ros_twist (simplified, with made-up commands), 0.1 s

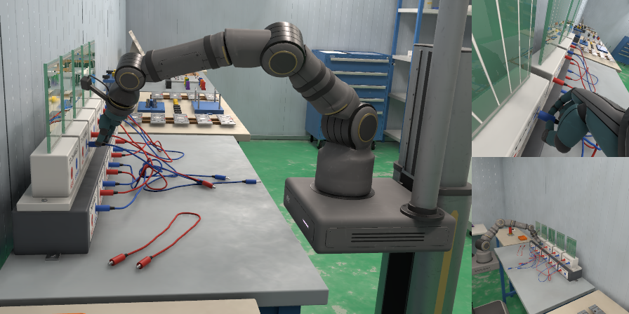R 629 -72 128, 43 15 -89, -9 -97 -20, 1, tips 10 30 89, 15 49 92, 5 38 53. Base. Camera 504 1139 439, -16 -95 -26, -99 15 5

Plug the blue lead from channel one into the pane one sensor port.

twist: {linear: {x: 0.009, y: 0.005, z: -0.003}, angular: {x: 0.29, y: 0.00, z: -0.03}}
gripper: {position: 0.000}
thumb: {thumb_x: 0.000, thumb_y: 0.000, thumb_z: 0.000}
index: {index_x: 0.000, index_y: 0.000, index_z: 0.000}
middle: {middle_x: 0.000, middle_y: 0.000, middle_z: 0.000}
cmd_vel: {linear: {x: 0.000, y: 0.000}, angular: {z: 0.00}}
